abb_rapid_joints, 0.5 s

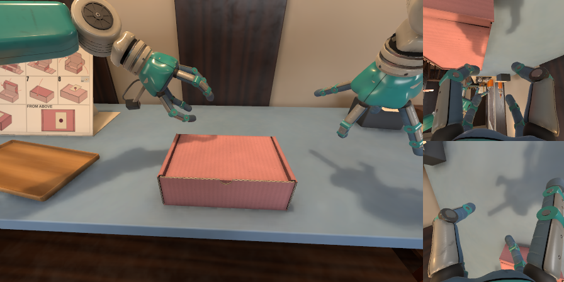R joints 57 56 -59 112 50 -90 -58, 500 -279 972, 41 -19 -89, -45 81 -37, 75, tips 0 -48 124, 96 0 109, 0 40 123, -96 0 108. L joints 59 36 -53 80 96 -51 -87, 554 43 990, 16 -75 -64, 62 58 -52, 76, tips 0 48 123, 39 0 123, 0 -42 124, -41 0 124. Torso joints 511. Base. Head 2 31. Camera 166 2 1127, 85 2 -52, 3 -100 0
T_ROB_R: MoveAbsJ [57.1,56.4,-59.2,112.4,49.9,-90.2,-57.6], vmax, fine, tool0;
T_ROB_R: g_MoveTo 75.0;
T_ROB_R: Set_thumb [0.0,-48.4,123.6];
T_ROB_R: Set_index [96.1,0.0,108.6];
T_ROB_R: Set_middle [0.0,40.0,123.4];
T_ROB_R: Set_ring [-96.5,0.0,108.4];
T_ROB_L: MoveAbsJ [58.6,36.4,-53.3,79.9,95.9,-51.3,-86.6], vmax, fine, tool0;
T_ROB_L: g_MoveTo 76.1;
T_ROB_L: Set_thumb [0.0,48.0,123.3];
T_ROB_L: Set_index [39.5,0.0,123.4];
T_ROB_L: Set_middle [0.0,-41.5,123.7];
T_ROB_L: Set_ring [-41.1,0.0,123.7];
Set_torso [510.6];
Set_base [0.0,0.0,0.0];
Set_head [1.5,31.5];

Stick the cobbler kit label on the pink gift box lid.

T_ROB_R: MoveAbsJ [54.3,65.5,-64.5,103.9,34.2,-69.1,-79.0], vmax, fine, tool0;
T_ROB_R: g_MoveTo 41.5;
T_ROB_R: Set_thumb [0.0,-28.1,123.6];
T_ROB_R: Set_index [96.6,0.0,108.4];
T_ROB_R: Set_middle [0.0,23.9,123.5];
T_ROB_R: Set_ring [-96.5,0.0,108.5];
T_ROB_L: MoveAbsJ [57.8,38.6,-52.1,78.7,101.6,-60.4,-98.2], vmax, fine, tool0;
T_ROB_L: g_MoveTo 35.2;
T_ROB_L: Set_thumb [0.0,28.0,123.3];
T_ROB_L: Set_index [16.4,0.0,123.5];
T_ROB_L: Set_middle [0.0,-17.4,123.8];
T_ROB_L: Set_ring [-16.5,0.0,123.8];
Set_base [0.1,0.0,0.0];
Set_head [1.7,31.4];
